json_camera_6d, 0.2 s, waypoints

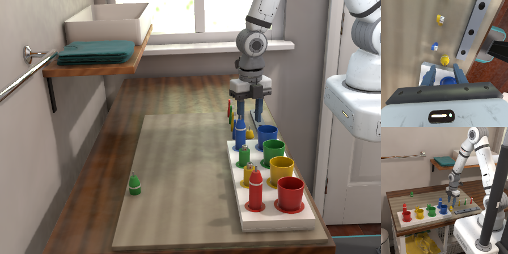R 173 -23 1239, 3 92 39, 94 -17 31, 44. Base. Camera 570, -4 -92 -40
{"arm": {"position": [0.173, -0.023, 1.239], "rotation": [-0.350, -0.360, 0.865, 0.936, -0.166, 0.309], "gripper": 0.044}, "base": [0.000, 0.000, 0.000]}

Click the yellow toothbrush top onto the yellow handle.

{"arm": {"position": [0.174, 0.004, 1.251], "rotation": [-0.364, -0.357, 0.860, 0.931, -0.172, 0.323], "gripper": 0.044}, "base": [0.000, 0.000, 0.001]}
